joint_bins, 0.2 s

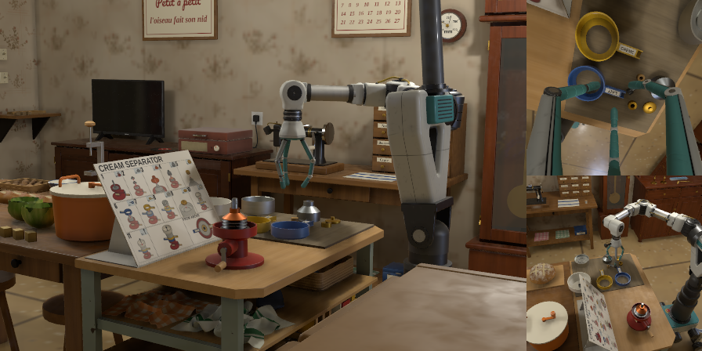R joints 101 55 -93 94 -87 91 -41, 553 -253 157, 0 1 -100, -18 -98 -1, 63, tips 0 -38 200, 33 19 199, -32 19 200. Torso joints 288. Base. Camera -628 1770 526, 53 -83 -14, -84 -54 1

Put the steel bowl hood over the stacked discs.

124 140 129 117 125 126 105 92 128 128 128 128 128 128 128 128 128 128 128 128 128
